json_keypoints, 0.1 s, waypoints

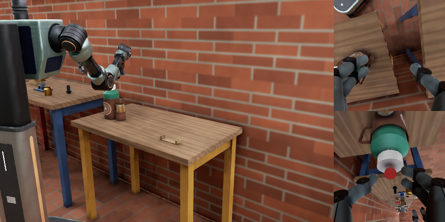R 656 -129 265, 30 50 -81, -86 51 0, 39, tips 0 -29 146, 12 27 146, -12 28 147. L 676 102 310, 2 -1 -100, 66 75 0, 70, tips 0 44 145, 12 -43 146, -12 -43 146. Base. Camera -1116 -999 623, 92 27 -28, 27 -96 -1
{"right": {"points": [619.9, -189.1, 363.0, 681.4, -144.3, 265.6, 630.5, -114.0, 265.4], "thumb": [0.0, -28.8, 145.6], "index": [11.5, 27.5, 146.3], "middle": [-11.5, 27.7, 146.6]}, "left": {"points": [674.3, 103.6, 429.9, 705.8, 136.0, 310.0, 646.5, 68.3, 309.9], "thumb": [0.0, 44.4, 144.9], "index": [11.5, -42.9, 146.2], "middle": [-11.5, -42.7, 146.4]}, "base": [0.0, 0.0, 0.000]}

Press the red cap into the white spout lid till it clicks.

{"right": {"points": [621.8, -190.8, 354.2, 683.7, -140.7, 259.6, 631.5, -112.1, 259.3], "thumb": [0.0, -28.6, 145.4], "index": [11.5, 27.6, 146.2], "middle": [-11.5, 28.0, 146.7]}, "left": {"points": [674.5, 104.2, 429.3, 706.2, 136.9, 309.4, 646.5, 68.7, 309.3], "thumb": [0.0, 43.7, 144.9], "index": [11.5, -42.4, 146.2], "middle": [-11.5, -43.1, 146.4]}, "base": [0.1, -0.5, 0.000]}
